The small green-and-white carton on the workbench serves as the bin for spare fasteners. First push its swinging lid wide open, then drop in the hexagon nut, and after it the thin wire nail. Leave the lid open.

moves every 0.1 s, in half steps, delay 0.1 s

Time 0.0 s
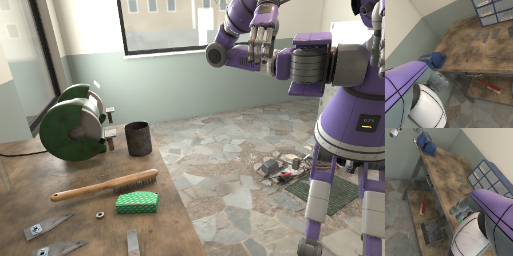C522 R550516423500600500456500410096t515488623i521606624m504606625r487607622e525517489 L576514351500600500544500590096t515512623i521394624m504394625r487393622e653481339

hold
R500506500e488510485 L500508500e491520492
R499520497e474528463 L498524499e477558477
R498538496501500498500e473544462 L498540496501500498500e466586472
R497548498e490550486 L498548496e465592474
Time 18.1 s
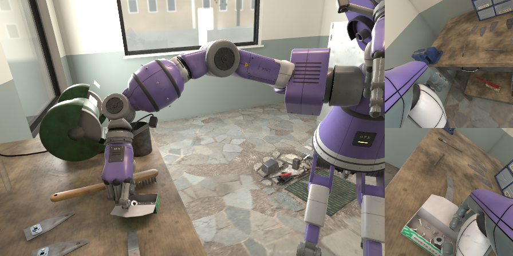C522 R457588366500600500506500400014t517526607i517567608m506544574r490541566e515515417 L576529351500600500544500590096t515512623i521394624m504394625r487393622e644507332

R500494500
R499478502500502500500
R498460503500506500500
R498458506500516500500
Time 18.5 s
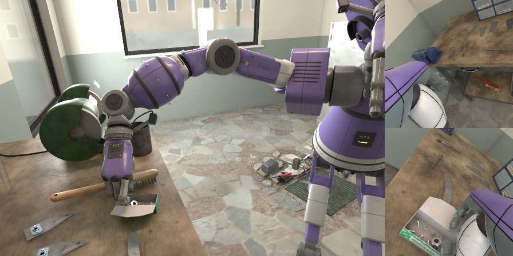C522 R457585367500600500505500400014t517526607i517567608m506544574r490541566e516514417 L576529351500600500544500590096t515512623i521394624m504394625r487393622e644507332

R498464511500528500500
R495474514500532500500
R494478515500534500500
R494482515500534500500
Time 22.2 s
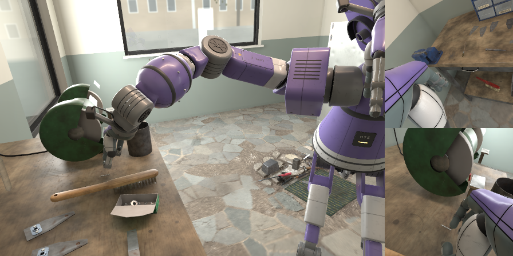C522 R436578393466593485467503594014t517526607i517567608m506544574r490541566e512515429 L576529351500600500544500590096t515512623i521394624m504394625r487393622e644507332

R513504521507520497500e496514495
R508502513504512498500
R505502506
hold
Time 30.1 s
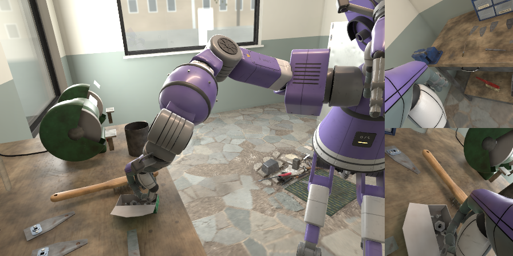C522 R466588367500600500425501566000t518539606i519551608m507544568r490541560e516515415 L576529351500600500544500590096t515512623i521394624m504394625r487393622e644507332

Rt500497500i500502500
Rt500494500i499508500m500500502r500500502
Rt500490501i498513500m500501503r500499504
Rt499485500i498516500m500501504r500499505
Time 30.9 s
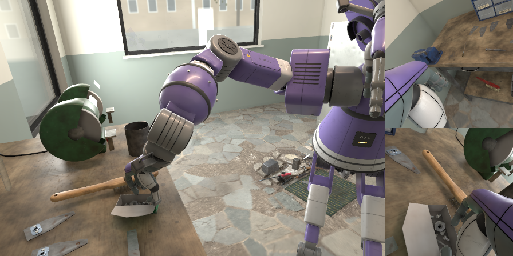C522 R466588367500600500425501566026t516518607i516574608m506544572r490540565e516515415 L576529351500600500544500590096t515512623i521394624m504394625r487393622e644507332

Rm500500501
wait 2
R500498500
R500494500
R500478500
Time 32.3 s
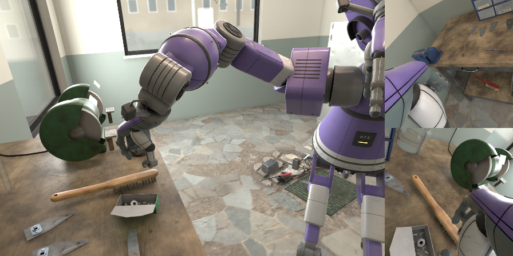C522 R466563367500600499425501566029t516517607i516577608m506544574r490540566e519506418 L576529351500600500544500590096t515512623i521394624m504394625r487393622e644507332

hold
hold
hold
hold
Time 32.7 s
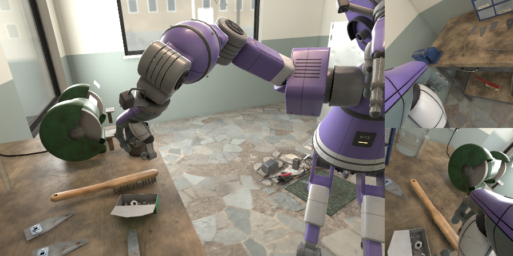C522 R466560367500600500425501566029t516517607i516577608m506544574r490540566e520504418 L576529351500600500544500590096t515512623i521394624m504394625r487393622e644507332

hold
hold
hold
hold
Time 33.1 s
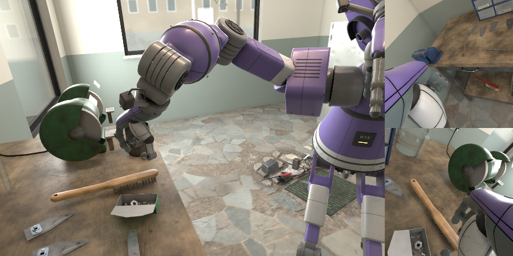C522 R466560367500600500425501566029t516517607i516577608m506544574r490540566e520505417 L576529351500600500544500590096t515512623i521394624m504394625r487393622e644507332

hold
hold
hold
hold
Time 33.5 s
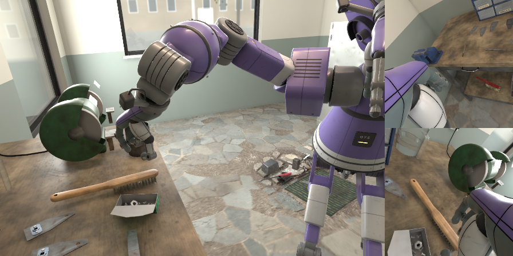C522 R466560367500600500425501566029t516517607i516577608m506544574r490540566e520505417 L576529351500600500544500590096t515512623i521394624m504394625r487393622e644507332

done
